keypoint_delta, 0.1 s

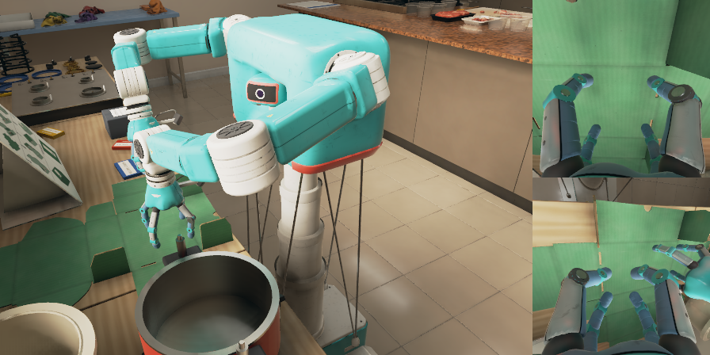R -298 491 917, 16 94 -30, -34 -23 -91, 39, tips 0 -27 123, 26 0 123, 0 26 123, -27 0 123. L -242 569 769, -2 100 1, 94 2 -34, 94, tips 0 53 123, 56 0 123, 0 -54 123, -53 0 124. Base. Camera 607, -2 50 87, 100 4 0

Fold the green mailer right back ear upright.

R454511497492504514490505504t500500500i500500500m500500500r500500500 L457499480505499498496500502t500500500i499500500m500501500r499500499 B500500500
